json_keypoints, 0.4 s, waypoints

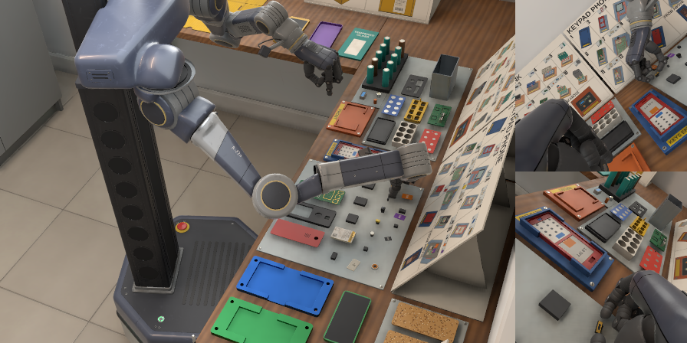R 568 -125 767, -14 3 -99, 17 99 1, 9, tips 17 30 107, 18 64 108, 6 43 75, -10 40 66, -21 39 59. L 408 116 876, 29 -14 -95, -85 42 -32, 0, tips 21 -44 80, 18 -48 124, 6 -44 74, -10 -40 66, -22 -38 59. Base. Camera 439 -1351 1992, -11 72 -69, 99 10 -6
{"right": {"points": [585.0, -128.1, 885.7, 565.9, -138.8, 766.8, 570.8, -110.3, 767.0], "thumb": [17.3, 29.7, 106.8], "index": [17.8, 63.8, 108.2], "middle": [6.5, 43.3, 74.6], "ring": [-9.8, 40.1, 65.7], "little": [-21.5, 39.1, 59.1]}, "left": {"points": [373.6, 132.6, 989.7, 399.8, 120.4, 872.8, 416.8, 112.1, 879.1], "thumb": [21.2, -44.1, 80.2], "index": [17.6, -47.5, 124.5], "middle": [6.2, -43.5, 74.4], "ring": [-9.9, -40.1, 66.0], "little": [-22.4, -38.4, 59.4]}, "base": [0.0, 0.0, 0.000]}

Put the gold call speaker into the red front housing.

{"right": {"points": [585.0, -128.2, 885.8, 566.6, -134.6, 767.0, 570.1, -114.5, 767.1], "thumb": [17.3, 34.7, 106.8], "index": [18.4, 55.8, 108.4], "middle": [6.5, 43.3, 74.8], "ring": [-9.8, 40.1, 65.4], "little": [-21.3, 39.1, 58.8]}, "left": {"points": [373.6, 132.7, 989.7, 399.7, 120.5, 872.7, 416.7, 112.2, 879.1], "thumb": [21.3, -44.3, 80.5], "index": [16.9, -48.2, 125.0], "middle": [6.0, -43.4, 74.4], "ring": [-9.9, -40.2, 66.6]}}
